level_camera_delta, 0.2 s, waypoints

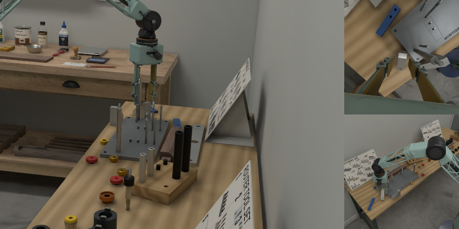R -82 622 2133, 0 100 0, -82 -1 -58, 54. Camera 1558, 2 30 95, 100 -6 0

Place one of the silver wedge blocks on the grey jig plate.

R500513500500500499500
